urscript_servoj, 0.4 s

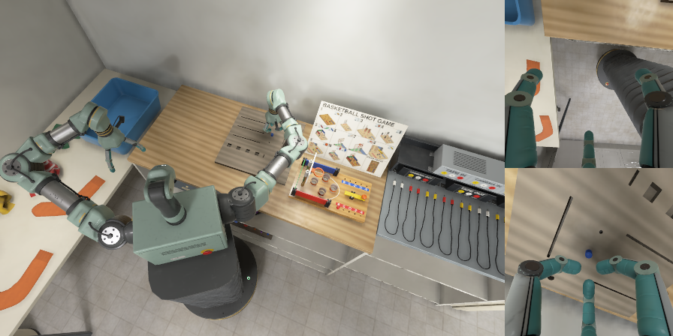R joints 72 54 -66 64 -141 114 94, 553 -493 83, 0 0 -100, 57 82 0, 26, tips 0 -21 133, 18 10 133, -18 11 133. L joints 120 47 -92 115 -105 122 -62, 399 213 329, 0 0 -100, 0 -100 0, 142, tips 0 82 147, 71 -41 147, -71 -41 147. Torso joints 430. Base. Camera -309 -174 1277, 47 -11 -87, -23 -97 0
servoj([1.2512, 0.9453, -1.1475, 1.1175, -2.4691, 1.9916, 1.6466]) # right
rq_move(209) # right
set_thumb([0.000, -0.021, 0.133]) # right
set_index([0.018, 0.010, 0.133]) # right
set_middle([-0.018, 0.011, 0.133]) # right
servoj([2.0987, 0.8153, -1.6095, 2.0108, -1.8345, 2.1376, -1.0834]) # left
rq_move(0) # left
set_thumb([0.000, 0.082, 0.147]) # left
set_index([0.071, -0.041, 0.147]) # left
set_middle([-0.071, -0.041, 0.147]) # left
set_torso([0.430])
set_base([0.000, 0.000, 0.0000])

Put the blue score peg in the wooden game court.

servoj([1.1766, 0.9288, -1.1185, 1.0967, -2.4557, 1.9081, 1.6780]) # right
rq_move(208) # right
set_index([0.019, 0.011, 0.133]) # right
set_middle([-0.019, 0.011, 0.133]) # right
set_base([0.000, 0.000, -0.0005])
